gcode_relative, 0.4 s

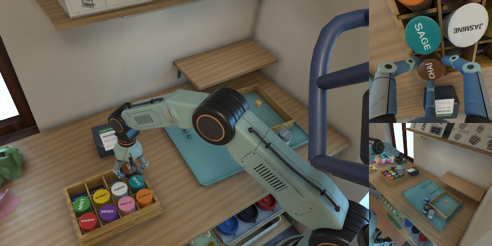R 604 165 78, 0 1 -100, 79 61 1, 50, tips 0 -32 146, 28 17 147, -29 17 147. Base. Camera 15 490 974, 50 -50 -71, -66 -75 5

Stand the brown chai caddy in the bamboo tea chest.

G91 G1 X-2.6 Y-6.0 Z18.3 A0.0 B0.0 C0.2 S66.4
M100 (thumb) 0.0 -8.1 0.3
M100 (index) 7.8 4.6 0.4
M100 (middle) -5.9 3.7 0.3
